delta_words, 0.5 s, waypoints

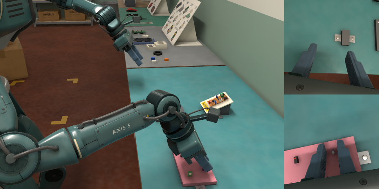R 162 457 504, 56 83 6, 10 1 -100, 20. L -9 360 987, 59 81 -3, -4 -1 -100, 50. Base. Camera 494, 0 46 89, 100 -1 0

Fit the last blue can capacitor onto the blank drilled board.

R down 4 tipaway 0 close 20 L right 0 B500500500
